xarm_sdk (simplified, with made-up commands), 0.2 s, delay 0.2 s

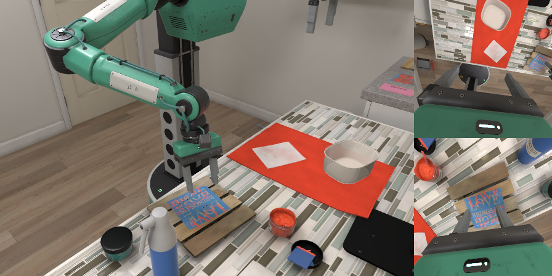R 546 -547 888, 23 -8 -97, -35 -94 -1, 59. L 574 -69 1199, 0 0 -100, 0 -100 0, 110. Camera 980 -1004 1416, -57 63 -53, 74 67 0
right.set_servo_cartesian([546.1, -547.0, 887.7, -179.6, -13.9, -20.6])
right.set_gripper_position(456)
left.set_servo_cartesian([573.9, -68.8, 1198.9, -179.9, 0.1, 0.1])
left.set_gripper_position(850)

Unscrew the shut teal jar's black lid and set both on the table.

right.set_servo_cartesian([501.4, -607.3, 896.8, -179.2, -33.9, -16.1])
right.set_gripper_position(758)
left.set_servo_cartesian([574.2, -68.1, 1198.8, -179.9, 0.1, 0.1])
